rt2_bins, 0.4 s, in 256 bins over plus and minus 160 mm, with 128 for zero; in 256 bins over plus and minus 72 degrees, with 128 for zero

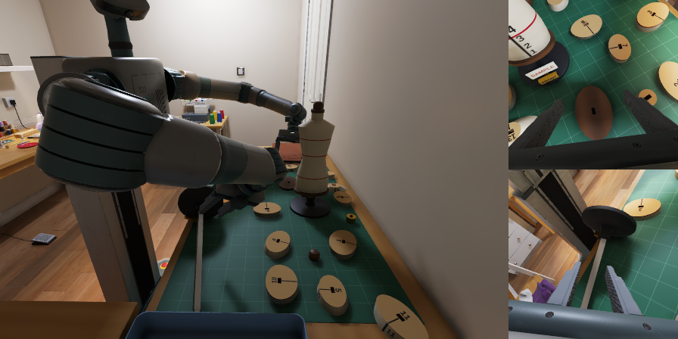R 358 -192 139, -64 34 -69, 75 46 -47, 46. L 570 269 91, -14 -51 -85, -96 26 0, 112. Base. Camera 563 -780 528, -13 91 -40, 99 13 -2

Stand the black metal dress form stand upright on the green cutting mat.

0 113 147 109 130 135 114 163 130 129 119 126 128 132 32 128 128 128
